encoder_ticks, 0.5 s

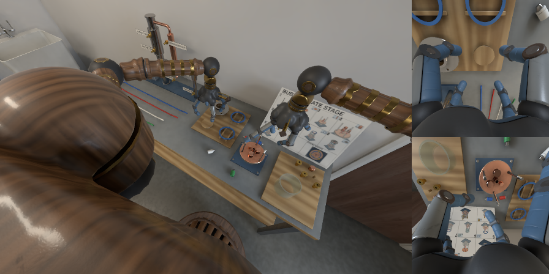R joints 23 89 -90 108 88 -91 35, 593 32 1058, 1 -1 -100, 65 76 0, 44, tips 0 -32 179, 146 0 158, 0 31 179, -146 0 158. L joints 70 82 -99 108 80 -84 88, 619 425 949, 0 0 -100, -65 -76 0, 117, tips 0 68 179, 68 0 179, 0 -68 179, -68 0 179. Torso joints 375. Camera 95 49 1609, 45 35 -82, 61 -79 0
2310,3056,1023,3277,3050,1018,2448,44,0,-32,179,146,0,158,0,31,179,-146,0,158,2848,2985,922,3272,2954,1095,3051,117,0,68,179,68,0,179,0,-68,179,-68,0,179,375

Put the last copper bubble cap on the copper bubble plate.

2460,3026,989,3258,3014,1043,2509,44,0,-32,179,146,0,158,0,32,179,-146,0,158,2849,2983,919,3271,2952,1096,3049,117,0,68,179,68,0,179,0,-69,179,-69,0,179,376
